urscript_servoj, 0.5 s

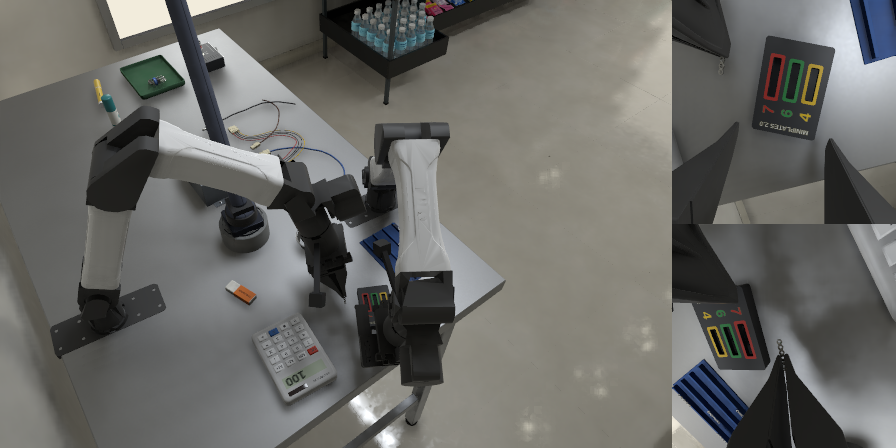R joints 73 23 99 41 95 -86, 244 94 38, 17 25 -95, -35 -89 -30, 3. L joints 28 36 80 79 82 4, 327 130 41, -29 0 -96, 37 92 -12, 75. Camera 670 -161 814, -56 32 -76, 49 87 0
servoj([1.2687, 0.4067, 1.7240, 0.7143, 1.6598, -1.5008]) # right
rq_move(244) # right
servoj([0.4821, 0.6275, 1.4042, 1.3749, 1.4321, 0.0666]) # left
rq_move(0) # left

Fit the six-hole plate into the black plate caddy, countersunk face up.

rq_move(255) # right
servoj([0.4828, 0.7054, 1.3865, 1.3785, 1.4227, 0.0483]) # left
